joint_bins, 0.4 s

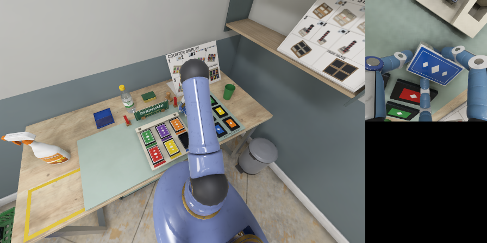R joints 19 53 -7 85 10 42 -31, 549 -216 30, 1 1 -100, 100 -1 1, 56, tips 0 -32 145, 34 17 146, -34 17 146. Torso joints 544. Base. Camera 5 116 780, 52 -28 -81, -47 -88 0

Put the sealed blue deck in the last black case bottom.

128 126 128 129 128 129 128 73 128 128 128 128 128 128 128 128 128 128 128 128 128
